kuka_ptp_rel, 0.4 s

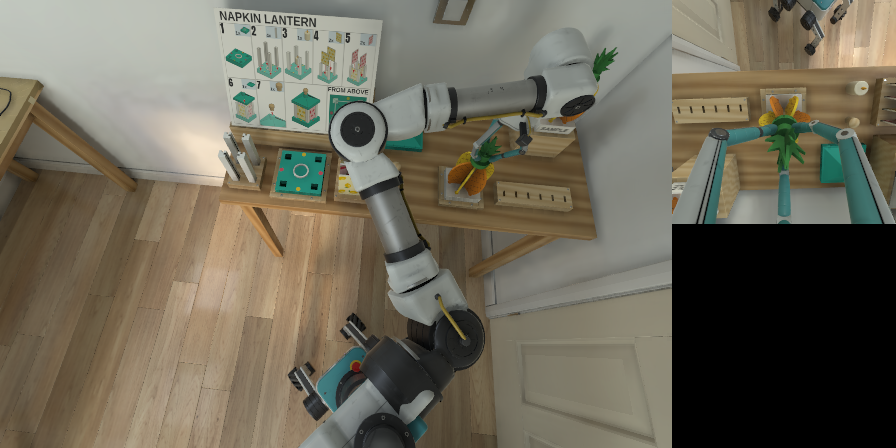R joints 121 11 68 113 66 98 41, 287 -639 187, 0 0 -100, 98 18 0, 25, tips 0 -17 199, 17 9 199, -17 10 199. Torso joints 200. Base. Camera 195 -46 892, 27 -23 -93, -66 -75 0

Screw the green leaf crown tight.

PTP_REL {A1 0.29, A2 -0.19, A3 0.08, A4 0.22, A5 0.00, A6 -0.28, A7 47.99}
GRIP(10.4)
